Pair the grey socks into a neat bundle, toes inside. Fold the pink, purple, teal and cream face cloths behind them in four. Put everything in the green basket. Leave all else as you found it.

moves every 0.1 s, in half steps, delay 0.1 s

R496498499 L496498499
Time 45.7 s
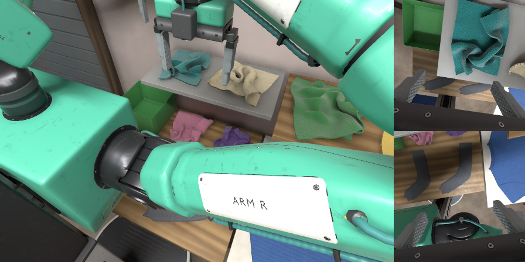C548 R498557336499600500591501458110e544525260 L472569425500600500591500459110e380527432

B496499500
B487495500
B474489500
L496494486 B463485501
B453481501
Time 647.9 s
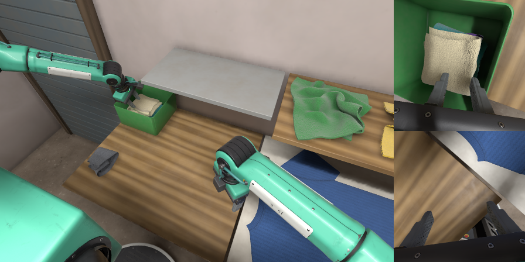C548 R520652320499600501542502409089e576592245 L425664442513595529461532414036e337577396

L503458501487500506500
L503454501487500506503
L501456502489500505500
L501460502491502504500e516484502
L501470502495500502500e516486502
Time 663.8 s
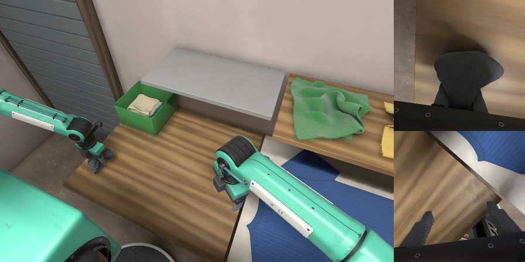C548 R519652320499600501542502409089e576591245 L389700382501600500591499459023e308597384

L499488498
L499482498
L499478498
L499474498500500500506
L500472500
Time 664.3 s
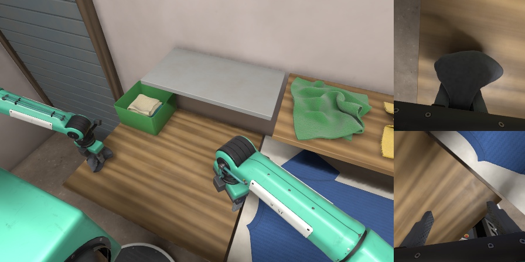C548 R519652320499600501542502409089e576591245 L389696382500600500591500459022e308595383

L500470500
L500468500501500502500
L503462501
L506458504
L507456506e501478502
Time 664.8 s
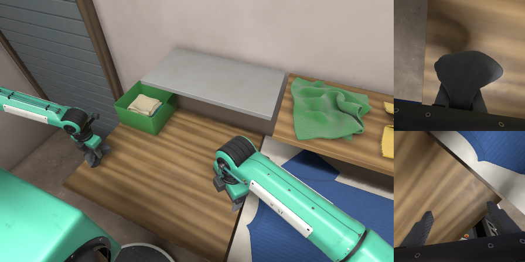C548 R520652320499600501542502409089e576591245 L389687383500600500591501459022e306592382

L508454507e501478502
L509452509e499480503
L509452511e505478502
L511454510
L512454512
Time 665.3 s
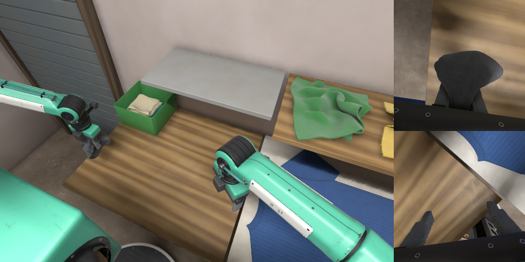C548 R519653320499600501542502409089e576591245 L392675386500600500591501459022e305586382

L513456514
L512458517
L516458521
L519458527
L520460530
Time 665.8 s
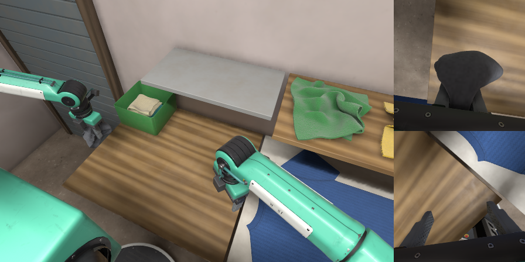C548 R519652320499600501542502409089e576591245 L396663391499600500591501459022e307582383

L520462530
L520464530e518480511
L517468527e520482511
L511478519e517486508
L506488513e509496505
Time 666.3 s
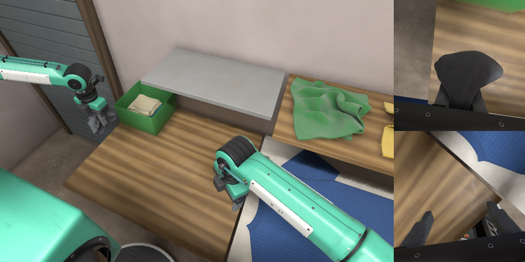C548 R520652320499600501542502409089e576591245 L402654399499600500591501459022e312577385

L502492505e503502503
Le501500502
hold
hold
L503496503
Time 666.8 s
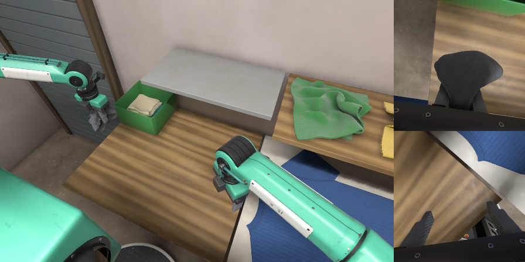C548 R519652320499600502542502409089e576591245 L402652401500600500591501459022e313576386

L508494512
L515490524
L520486535
L526484543
L529484550499502498500
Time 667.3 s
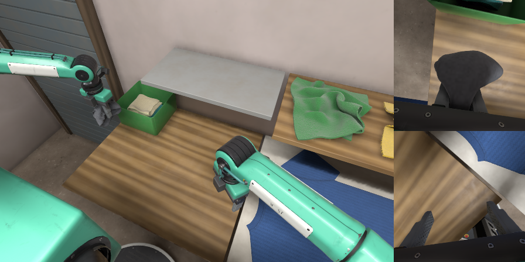C548 R520652320499600501542502409089e576591245 L406650407499600500591501459022e316576388

L530486552e541490517
L530490552
L529490555
L529494555502500499500
L530498557
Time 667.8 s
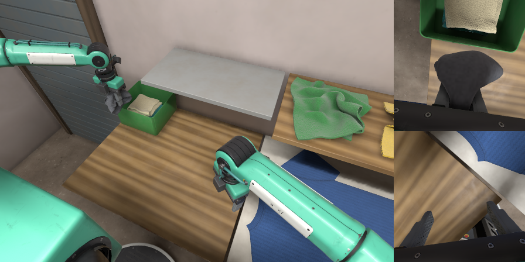C548 R520652320499600501542502409089e576591245 L415648422500600499591500458022e327575392

L530502557
L531506563e556504516
L532508567
L531512563
L528518557
